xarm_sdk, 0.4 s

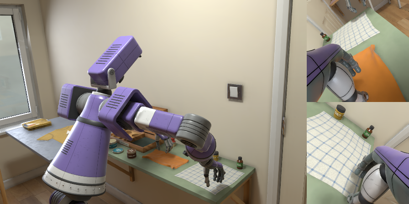R 370 -382 52, 0 0 -100, 100 -7 0, 44, tips 15 17 125, 21 76 125, 4 76 125, -12 77 122. L 475 26 62, 0 0 -100, -8 100 0, 44, tips 15 -17 124, 21 -76 125, 4 -76 125, -13 -76 122. Base. Camera -574 -983 730, 68 69 -24, 70 -71 -6
right.set_servo_cartesian([370.1, -381.8, 52.4, -179.9, 0.1, 86.2])
right.set_gripper_position(391)
right.move_thumb(14.8, 17.0, 124.7)
right.move_index(21.2, 75.9, 125.4)
right.move_middle(3.9, 76.5, 125.2)
right.move_ring(-12.3, 76.7, 121.7)
left.set_servo_cartesian([475.1, 26.4, 61.5, -180.0, 0.0, -175.4])
left.set_gripper_position(388)
left.move_thumb(15.0, -17.4, 124.3)
left.move_index(20.8, -76.4, 125.3)
left.move_middle(4.4, -76.0, 125.2)
left.move_ring(-12.6, -76.4, 121.7)
base.move(0.0, 0.0, 0.0)

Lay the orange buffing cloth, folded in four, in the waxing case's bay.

right.set_servo_cartesian([370.1, -381.7, 52.4, -179.9, 0.0, 86.2])
right.set_gripper_position(393)
right.move_thumb(14.8, 17.5, 124.8)
right.move_index(21.2, 76.2, 125.8)
right.move_middle(4.4, 75.9, 125.6)
right.move_ring(-12.3, 76.7, 121.6)
left.set_servo_cartesian([476.6, 22.7, 58.2, -179.6, 0.0, -179.3])
left.set_gripper_position(386)
left.move_thumb(15.0, -17.7, 124.3)
left.move_index(20.8, -76.1, 125.7)
left.move_middle(4.1, -76.0, 125.7)
left.move_ring(-12.4, -76.4, 121.8)
base.move(-0.1, 0.2, 0.0)
